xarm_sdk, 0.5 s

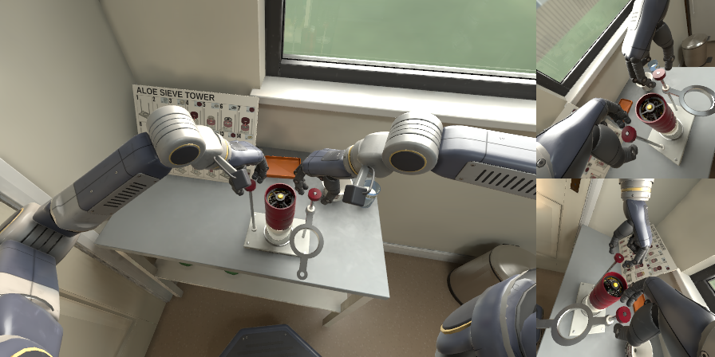R 401 -136 245, 0 0 -100, 68 73 0, 38, tips 15 20 124, 24 73 126, 6 74 125, -10 40 66, -22 40 59. L 441 7 245, 0 0 -100, -67 74 0, 38, tips 15 -20 124, 24 -74 126, 6 -74 126, -10 -40 66, -21 -39 59. Base. Head -5 52. Camera 108 -7 683, 62 -5 -78, -9 -100 0
right.set_servo_cartesian([400.6, -135.8, 244.8, 179.8, -0.2, 137.1])
right.set_gripper_position(338)
right.move_thumb(14.5, 20.2, 124.2)
right.move_index(23.9, 73.0, 125.5)
right.move_middle(6.3, 73.6, 125.2)
right.move_ring(-9.9, 40.4, 65.9)
right.move_little(-21.7, 39.5, 59.1)
left.set_servo_cartesian([441.3, 6.8, 244.8, 179.9, 0.0, -137.8])
left.set_gripper_position(341)
left.move_thumb(14.8, -20.1, 124.2)
left.move_index(23.8, -73.7, 125.7)
left.move_middle(6.0, -73.6, 125.6)
left.move_ring(-10.2, -40.1, 65.8)
left.move_little(-21.3, -39.3, 59.0)
base.move(0.0, 0.0, 0.0)
head.move(-5.1, 51.6)

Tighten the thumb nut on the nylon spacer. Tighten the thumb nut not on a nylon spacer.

right.set_servo_cartesian([399.0, -137.4, 243.8, 179.9, -0.2, 137.1])
right.set_gripper_position(203)
right.move_thumb(14.9, 24.0, 124.3)
right.move_index(23.9, 65.4, 125.5)
right.move_middle(6.3, 65.9, 125.1)
right.move_ring(-9.9, 39.9, 66.3)
right.move_little(-20.7, 38.5, 60.1)
left.set_servo_cartesian([441.4, 7.6, 243.9, 179.8, -0.1, -137.9])
left.set_gripper_position(81)
left.move_thumb(15.9, -33.9, 121.2)
left.move_index(23.3, -59.1, 124.3)
left.move_middle(6.0, -59.8, 123.9)
left.move_ring(-10.3, -40.2, 65.3)
left.move_little(-20.9, -39.3, 59.1)
base.move(-0.3, -0.1, 0.0)
